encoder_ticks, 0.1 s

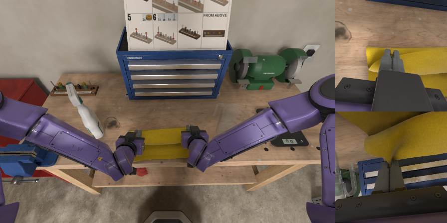R joints 108 25 41 129 -136 -88 156, 481 -97 963, 82 4 -57, -4 100 0, 6. L joints 110 32 35 136 -145 -86 154, 456 126 963, 82 -9 -57, -11 -99 0, 6. Torso joints 832. Base. Head 0 52. Camera 125 0 1541, 61 0 -79, 0 -100 0
3273,2333,2520,3516,504,1046,3821,6,3304,2416,2449,3600,395,1069,3806,6,832,0,0,2048,2048,2640

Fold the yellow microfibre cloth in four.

3255,2330,2508,3513,488,1052,3827,7,3280,2408,2443,3593,382,1070,3813,7,832,0,0,2048,2047,2640
